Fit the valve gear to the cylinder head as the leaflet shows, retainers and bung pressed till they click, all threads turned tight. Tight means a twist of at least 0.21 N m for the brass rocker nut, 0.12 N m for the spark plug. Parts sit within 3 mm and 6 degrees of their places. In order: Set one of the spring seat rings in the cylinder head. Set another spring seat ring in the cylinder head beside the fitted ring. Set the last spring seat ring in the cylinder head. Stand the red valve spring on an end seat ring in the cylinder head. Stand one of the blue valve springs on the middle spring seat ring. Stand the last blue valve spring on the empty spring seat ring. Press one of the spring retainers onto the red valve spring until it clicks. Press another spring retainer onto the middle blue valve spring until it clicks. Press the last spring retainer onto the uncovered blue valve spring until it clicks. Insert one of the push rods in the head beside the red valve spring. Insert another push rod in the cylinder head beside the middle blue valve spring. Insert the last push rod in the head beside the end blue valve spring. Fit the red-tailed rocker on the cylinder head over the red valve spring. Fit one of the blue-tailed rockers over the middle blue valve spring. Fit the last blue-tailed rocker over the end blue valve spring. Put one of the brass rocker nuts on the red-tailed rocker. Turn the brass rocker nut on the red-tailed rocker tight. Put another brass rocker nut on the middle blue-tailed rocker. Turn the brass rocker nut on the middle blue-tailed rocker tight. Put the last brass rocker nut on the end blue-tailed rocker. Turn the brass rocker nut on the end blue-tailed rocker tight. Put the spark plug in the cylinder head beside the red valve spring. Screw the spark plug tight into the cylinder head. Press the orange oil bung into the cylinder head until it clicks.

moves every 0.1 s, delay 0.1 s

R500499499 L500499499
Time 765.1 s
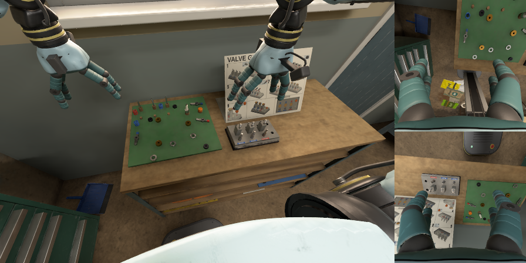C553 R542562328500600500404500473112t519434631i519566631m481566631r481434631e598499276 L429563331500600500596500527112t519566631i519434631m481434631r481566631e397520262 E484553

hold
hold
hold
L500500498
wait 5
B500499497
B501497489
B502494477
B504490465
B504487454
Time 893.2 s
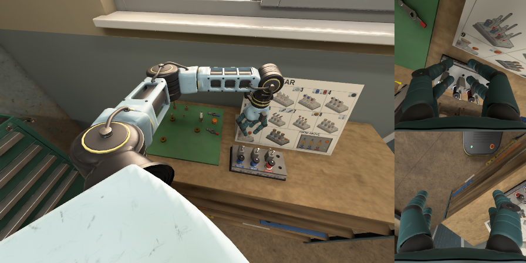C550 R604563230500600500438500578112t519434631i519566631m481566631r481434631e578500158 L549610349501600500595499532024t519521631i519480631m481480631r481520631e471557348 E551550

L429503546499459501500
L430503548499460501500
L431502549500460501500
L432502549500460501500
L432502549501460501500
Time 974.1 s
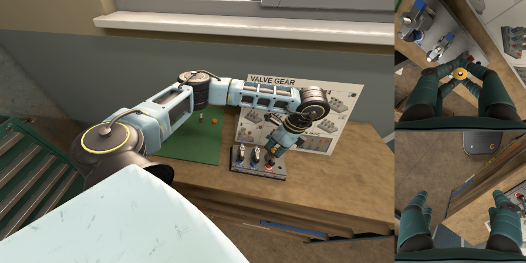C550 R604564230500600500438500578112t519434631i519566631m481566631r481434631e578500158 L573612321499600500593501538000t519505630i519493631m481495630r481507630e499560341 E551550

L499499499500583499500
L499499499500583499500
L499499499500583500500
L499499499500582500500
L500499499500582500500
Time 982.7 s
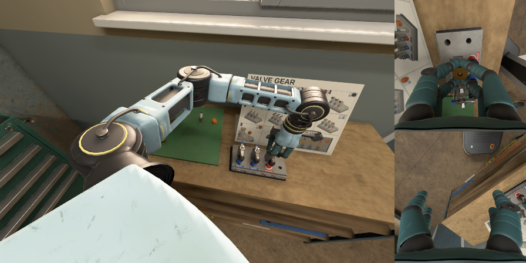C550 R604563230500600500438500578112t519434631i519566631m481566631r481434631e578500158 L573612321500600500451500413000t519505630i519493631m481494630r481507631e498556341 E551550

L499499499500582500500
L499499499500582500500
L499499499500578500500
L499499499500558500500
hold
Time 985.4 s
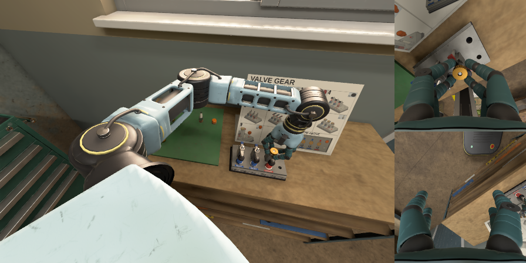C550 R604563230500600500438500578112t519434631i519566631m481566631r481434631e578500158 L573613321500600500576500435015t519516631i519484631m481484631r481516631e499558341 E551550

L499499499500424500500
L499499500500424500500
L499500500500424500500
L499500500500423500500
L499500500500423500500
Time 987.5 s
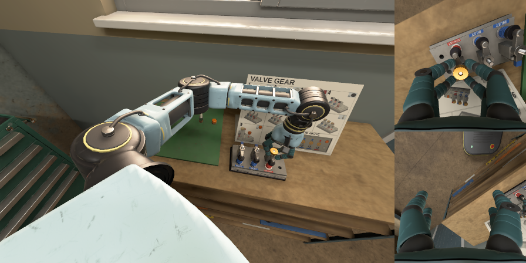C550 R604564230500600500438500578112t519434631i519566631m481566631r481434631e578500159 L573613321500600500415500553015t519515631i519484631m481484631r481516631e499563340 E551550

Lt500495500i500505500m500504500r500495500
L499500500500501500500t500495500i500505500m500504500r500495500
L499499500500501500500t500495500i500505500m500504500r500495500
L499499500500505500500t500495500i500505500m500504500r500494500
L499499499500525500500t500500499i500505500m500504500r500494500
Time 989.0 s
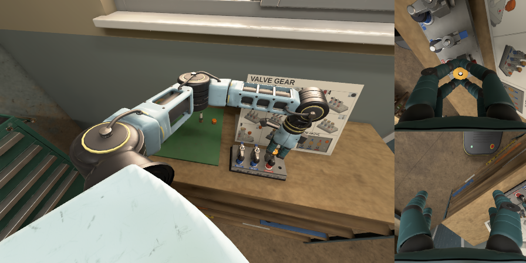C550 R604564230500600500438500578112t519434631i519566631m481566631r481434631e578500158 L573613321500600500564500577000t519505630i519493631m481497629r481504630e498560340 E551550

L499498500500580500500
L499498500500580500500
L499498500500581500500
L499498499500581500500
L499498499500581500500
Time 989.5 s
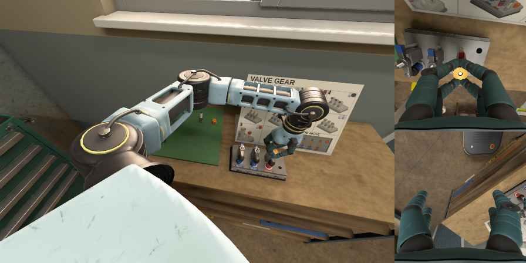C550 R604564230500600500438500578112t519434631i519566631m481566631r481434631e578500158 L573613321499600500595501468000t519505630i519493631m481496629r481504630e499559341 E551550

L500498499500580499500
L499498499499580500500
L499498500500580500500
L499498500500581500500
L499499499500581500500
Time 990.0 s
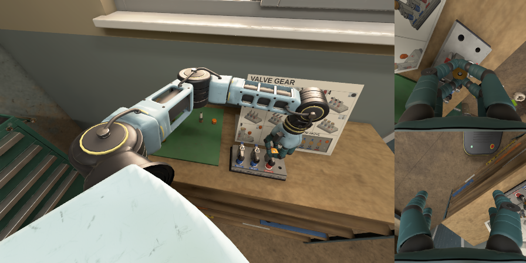C550 R604564230500600500438500578112t519434631i519566631m481566631r481434631e578500158 L573613321500600500516500401000t520501628i519492631m481497628r481507631e499557341 E551550

L500499499499577500500
L500499499499557500500t499499500i500511495m500502499r500490495
Lt499500501i500511496m500501500r500490496
Lt499500500i500511495m500501500r500488495
Lt499499500i500513494m500502499r500486494
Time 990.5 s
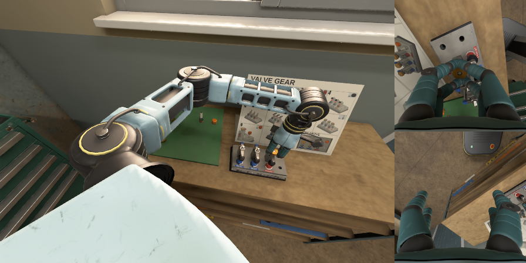C550 R605563230500600500438500578112t519434631i519566631m481566631r481434631e578500158 L573613321500600500440500420000t520500628i519492631m481500627r481510632e499557341 E551550

L500500499
Lr500484493
Lm500501500r500485493
Lt499505501i500506496m500495502r500491495
Lt499516503i500493499m500483504r500504498
Lt499524503i500484500m500475505r500513499
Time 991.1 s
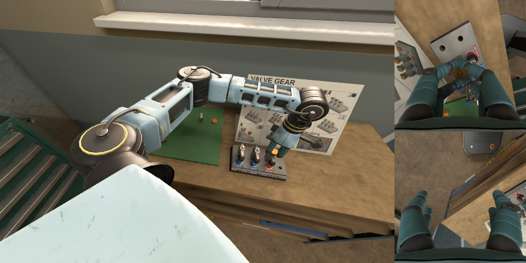C550 R605564230500600500438500578112t519434631i519566631m481566631r481434631e578500158 L573613321500600500438500421000t520503629i519491631m481501626r481512632e499557341 E551550

Lt499524502i500483500m500473505r500513499
Li500484500m500471505
Lt500505500i500493500m500486501
Li500498500m500496500
L498499500501497500500i500501500m500502500
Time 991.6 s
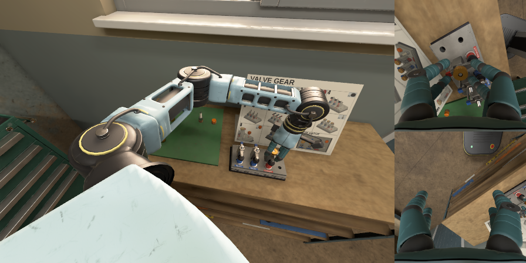C550 R604564230500600500438500578112t519434631i519566631m481566631r481434631e578500158 L573613321500600500438499422035t519525631i519474631m481472631r481524631e498557341 E551550

L498499500501479500500
L499499500500459500500i500501500e500499500
L499500500500442500500
L499500500500434499500m500501500
L499499500500431500500
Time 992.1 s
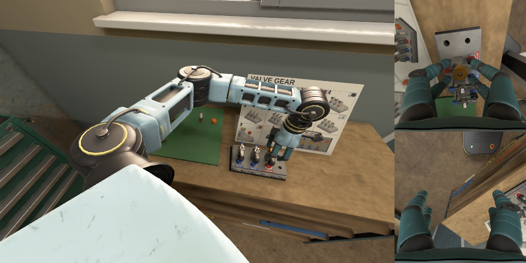C550 R604563230500600500438500578112t519434631i519566631m481566631r481434631e578500159 L573612321500600500476500403034t519525631i519475631m481475631r481524631e499556341 E551550

L498499499500431500500
L499499499500430500500
L499500499500430500500
L499500500501430500500
L499499499501430500500
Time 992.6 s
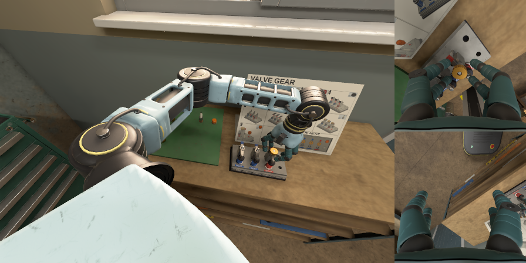C550 R604563230500600500438500578112t519434631i519566631m481566631r481434631e578500159 L573612321500600500572500431033t519525631i519475631m481475631r481524631e499558341 E551550

L499499495500430500500
L500498491500430500500
L503498489500430500500
L505498489500434500500
L505498491500451500500
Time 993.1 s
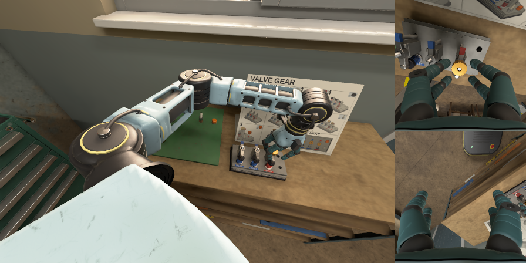C550 R604563230500600500438500578112t519434631i519566631m481566631r481434631e578500158 L574612318500600500598500518033t519525631i519475631m481475631r481524631e500559340 E551550

hold
hold
hold
hold
hold
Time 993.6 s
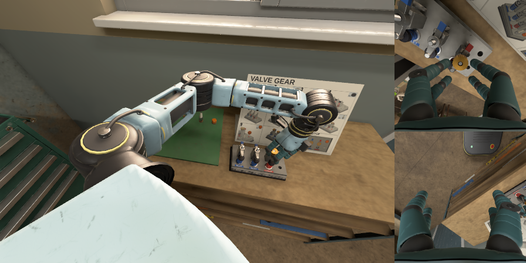C550 R604563230500600500438500578112t519434631i519566631m481566631r481434631e578500159 L574612317500600500591500541033t519525631i519475631m481475631r481524631e501559339 E551550

Lt500494500i500506500m500506500r500494500
Lt500488500i500512500m500512500r500488500
Lt500488500i500512500m500512500
Lt500492497i500512496m500512496r500488496
Lt500480489i500531482m500527484r500473484
Lt500469480i500546465m500538469r500461469
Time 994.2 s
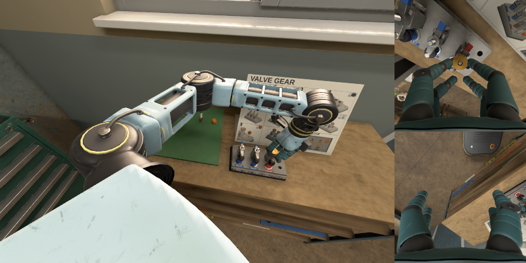C550 R604563230500600500438500578112t519434631i519566631m481566631r481434631e578500158 L574612317500600500591500541022t519519631i519481631m481492628r481508628e501559339 E551550

Lt500467479i500547463m500535470r500465470
Lt500465479i500548462m500533472r500467472
L498499499500502500500t500466480m500532473
L496499499500512500500
L495499498501522500500
L495499499501521499500
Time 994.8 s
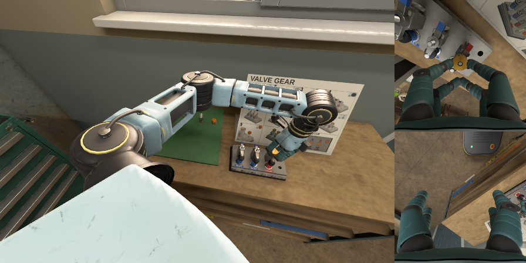C550 R604563230500600500438500578112t519434631i519566631m481566631r481434631e578500158 L574612317500600499593501538020t519518630i519482631m481495625r481505626e501559339 E551550

hold
hold
L498499500500503500500
hold
hold
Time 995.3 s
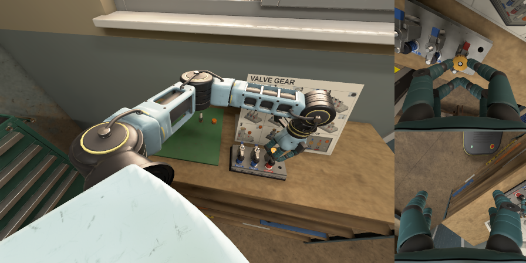C550 R604563230500600500438500578112t519434631i519566631m481566631r481434631e578500158 L573612317500600500598500521019t520518630i519482631m481495625r481505626e500559340 E551550

hold
L497499499500511500500
L495499499500521500500
L495499499500520500500
L496499500500514499500
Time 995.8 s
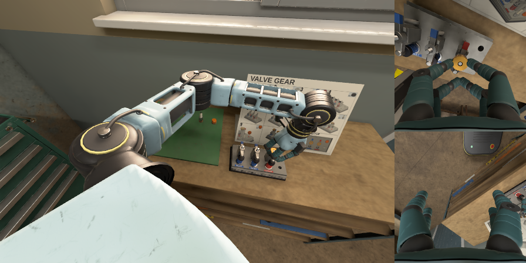C550 R604563230500600500438500578112t519434631i519566631m481566631r481434631e578500158 L573612317499600500600501509019t520518630i519482631m481495625r481505626e500559340 E551550

hold
hold
hold
hold
L497499500500513500500
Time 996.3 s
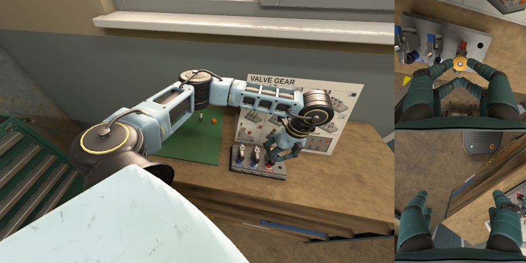C550 R604563230500600500438500578112t519434631i519566631m481566631r481434631e578500158 L572612317500600500600500501019t520518630i519482631m481495625r481505626e499559340 E551550

L495499500500523500500t498467480i501548461
L495499500500522500500
L496499500500515500500
Li501548461
Li501548461
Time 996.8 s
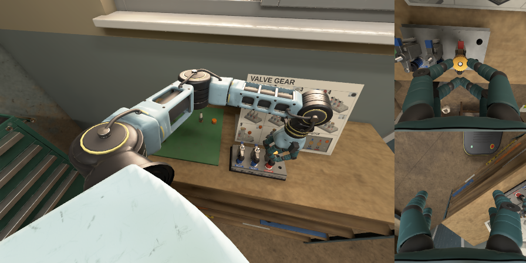C550 R604563230500600500438500578112t519434631i519566631m481566631r481434631e578500158 L572612317500600500598500481020t520518630i519482631m481495625r481505626e499559341 E551550

Lt498466481i501548461
Li502548461
Li502548461
L497498496500505499500t499467481i502547461
L497499496500508499500i502547462
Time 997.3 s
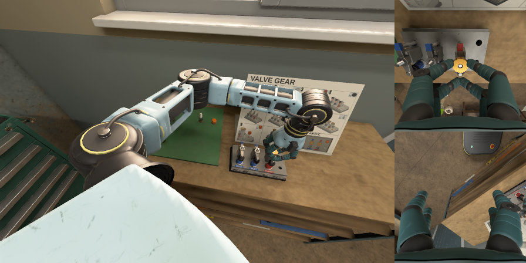C550 R604563230500600500438500578112t519434631i519566631m481566631r481434631e577500158 L571612317500600500598500479019t519517630i519482631m481495625r481505626e498559340 E551550

Li502547461
L497499496500505500500i502547461
Li502547461
Li502547462
Li502547462
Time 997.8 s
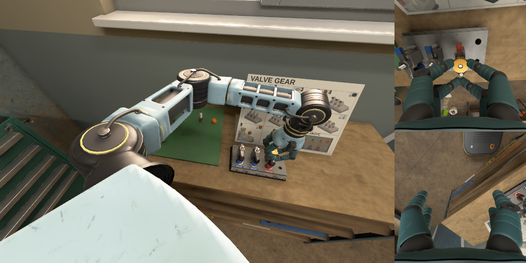C550 R604563230500600500438500578112t519434631i519566631m481566631r481434631e577500158 L571612317500600500596500472019t519518630i519483630m481495625r481505626e498558340 E551550

Li502547462
Lt499474487i502539474m500526481r500474481
Lt500491497i501515494m500510495r500490495
Lt500501500i500499500m500499500r500501500
Lt500503500i500497500m500497500r500503500
L499499497t499504500i500495500m500495500r500505500
Lm500497500
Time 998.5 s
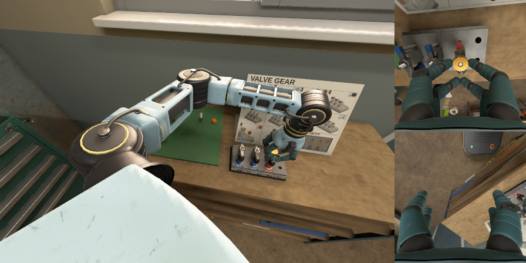C550 R604563230500600500438500578112t519434631i519566631m481566631r481434631e578500158 L571612317500600500596500472027t519522630i519479631m481492626r481508626e498559341 E551550

Lt500502500
Lt500500501m500493502r500507502
L499498500t500500501i500499500m500489503r500510503
L498490499t500501501m500488504r500511504e502493500
L497480500m500491503r500509503e498489502
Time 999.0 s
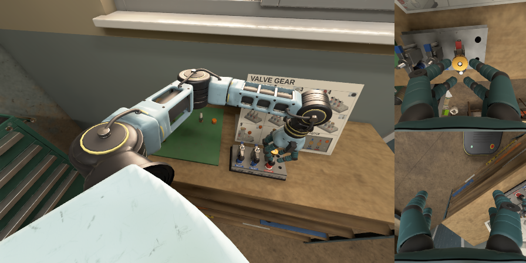C550 R604563230500600500438500578112t519434631i519566631m481566631r481434631e578500158 L571611317500600500596500472030t519523631i519476631m481482629r481518629e498558341 E551550

L488470503m500494502r500506502
L476466507m500496501r500504501
L456478513
L439494519
L427507522
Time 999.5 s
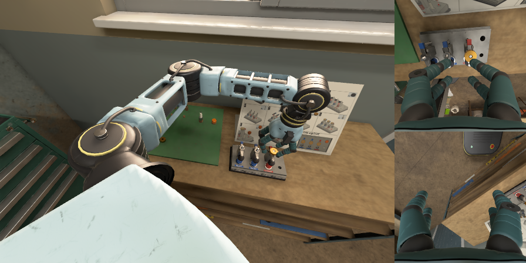C550 R604564230500600500438500578112t519434631i519566631m481566631r481434631e578500159 L561602320501600500596499472032t519524631i519476631m481476631r481524631e488554346 E551550

L421514523
L420517523
L420518523
L420518523
L420518523
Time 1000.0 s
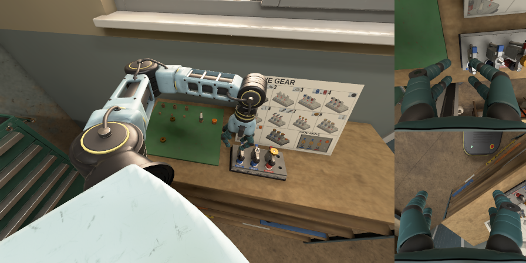C550 R605563230500600500438500578112t519434631i519566631m481566631r481434631e578500158 L531608330501600500596499472032t519524631i519476631m481476631r481524631e456555348 E551550

L419518523
L419518523
L420518522
L420518522e432481450
L421517522
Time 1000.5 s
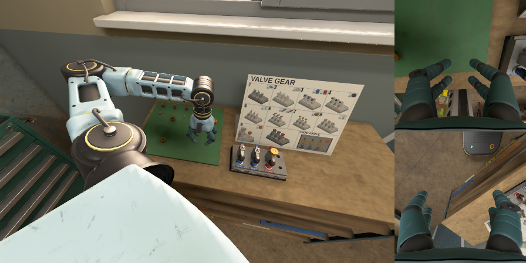C550 R605563230500600500438500578112t519434631i519566631m481566631r481434631e579500159 L500616340501600500596499472032t519524631i519476631m481476631r481524631e424549334 E551550

L421517522500499501500
L422517522
L424516521e467483449
L433514519e476487458
L445511515
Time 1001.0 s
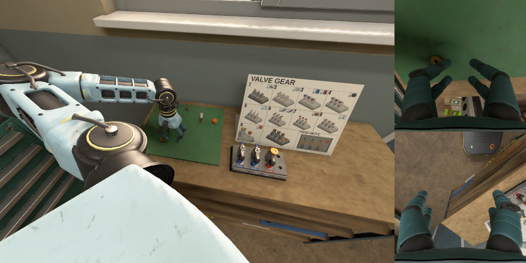C550 R605563230500600500438500578112t519434631i519566631m481566631r481434631e579500159 L473622349501600499596499473032t519524631i519476631m481476631r481524631e410543317 E551550

L464507509
L481504504
hold
hold
hold
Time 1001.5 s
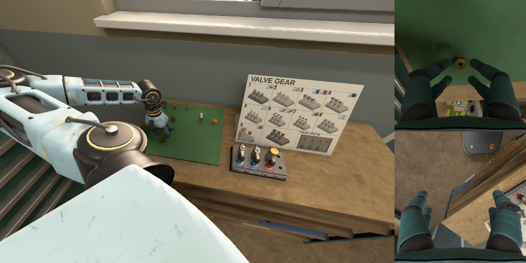C550 R605564230500600500438500578112t519434631i519566631m481566631r481434631e579500159 L461625352500600500596500473032t519524631i519476631m481476631r481524631e406540309 E551550

hold
hold
hold
L501499498
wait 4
L500505500t500495500i500504500m500504500r500496500
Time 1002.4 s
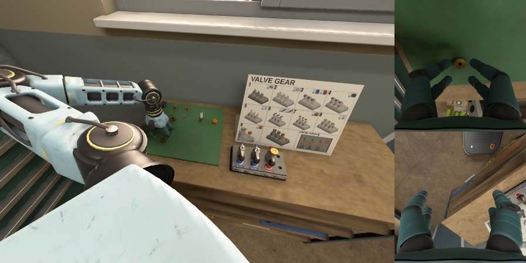C550 R605564230500600500438500578112t519434631i519566631m481566631r481434631e579500159 L462625352500600500596500473032t519524631i519476631m481476631r481524631e406540309 E551550

L500511500
L500519500t500495500m500504500r500496500
L500523500501500500500t500497499i500504500m500504500r500496500
L500520500t500491497i500512496m500512496r500488496
L500514499t500499500i500502500m500502500r500498500
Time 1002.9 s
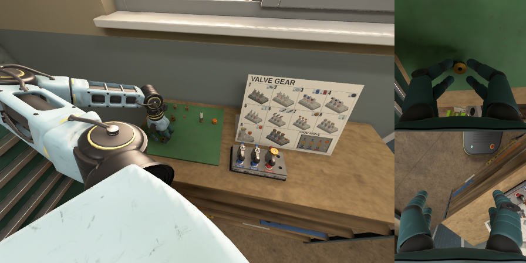C550 R605564230500600500438500578112t519434631i519566631m481566631r481434631e579500159 L462630352500600500596500473021t519518631i519481631m481481631r481519631e407541311 E551550

Lt500490497i500514495m500515495r500485495
Lt500503502i500497502m500497502r500504502
Lm500496502
Li500493503
hold
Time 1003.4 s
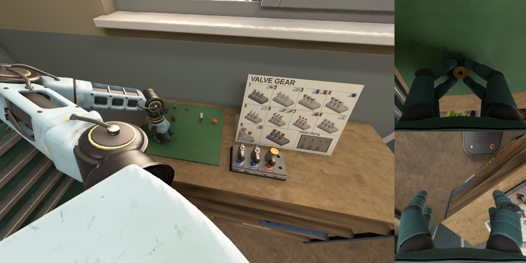C550 R605564230500600500438500578112t519434631i519566631m481566631r481434631e579500159 L462633352500600500596500473015t519516631i519484631m481484631r481516631e408541313 E551550

hold
Lt500494500i500505500m500505500r500495500
Li500505500m500505500r500495500
Lt499494500i500505500m500505500
Lt499494500i500505500m500505500r500495500
Lt500494500i500505500m500505500r500495500
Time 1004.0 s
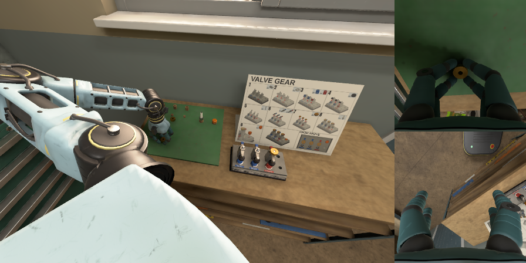C550 R605564230500600500438500578112t519434631i519566631m481566631r481434631e579500159 L462633352500600500596500473007t519511632i519488631m481487631r481513631e408541313 E551550

Lt500494499i500505500m500505500r500495500
Lt500499499i500505500m500501500r500495500
Li500500499m500499500r500497500
Lt500496498i500505498m500506498r500495498
Lt500491497i500509495m500511495r500491495
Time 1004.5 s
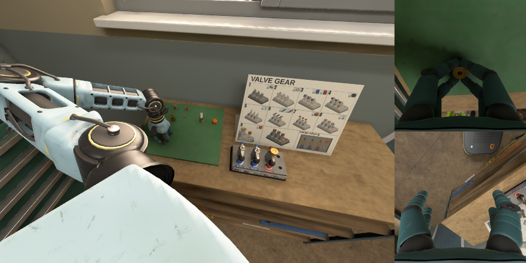C550 R605564230500600500438500578112t519434631i519566631m481566631r481434631e579500159 L462633352500600500596500473000t519508631i519492632m481490632r481508632e408541313 E551550

Li500512494m500514494r500490494
Lt500492497i500511495m500511495
L499497499
L500492499r500491496
L506484497500496500500
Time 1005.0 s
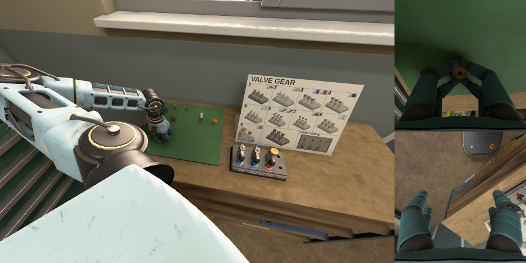C550 R605564230500600500438500578112t519434631i519566631m481566631r481434631e579500159 L462633352500600500596500473000t519504631i519492631m481493630r481506630e407541312 E551550

L517476494500488500500e499504499
L534471489500475500500
L553471485500461500500
L568473481500450500500
L576476478500444500500
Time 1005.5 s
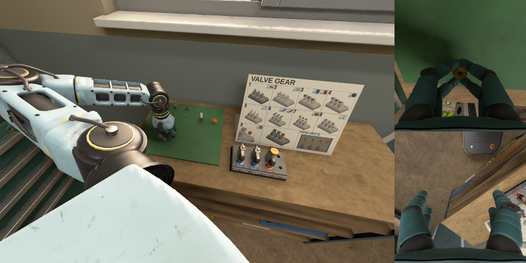C550 R605563230500600500438500578112t519434631i519566631m481566631r481434631e579500159 L471624350500600500600500494000t519504631i519492631m481494630r481506630e409542315 E551550

L579477477500441499500
L580477477500439499500
L580476476500439499500
L580476476500439499500
L581476476500439499500e579512543
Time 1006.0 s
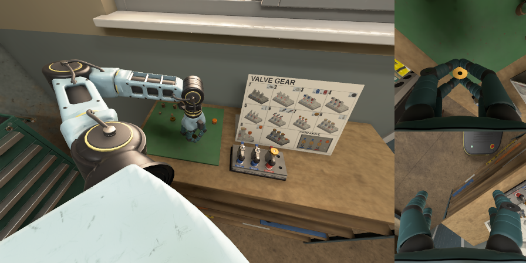C550 R605563230500600500438500578112t519434631i519566631m481566631r481434631e579500159 L504614340499600500569500572000t519504631i519492631m481494630r481506630e432551339 E551550

L581476476500439499500e584509534
L581476476500439500500e587504526
L580476476500440500500
L580477476500440499500
L580478476501440499500
